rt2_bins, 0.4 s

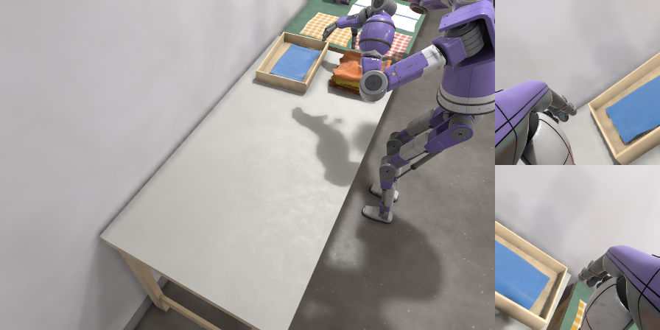R 460 -211 302, 14 0 -99, 99 1 14, 96, tips 15 -12 123, 21 106 124, 4 106 125, -12 107 122. L 458 127 301, 14 0 -99, -99 -1 -14, 96, tips 15 12 123, 21 -106 124, 4 -107 126, -12 -107 122. Base. Camera 220 1445 1091, 28 -56 -78, -90 -44 0

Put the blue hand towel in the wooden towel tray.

0 126 127 129 128 128 128 0 128 128 128 128 128 128 128 128 128 128 128 128 126 129 128 128 127 128 0 128 128 128 128 128 128 128 128 128 128 128 128 128 128 128
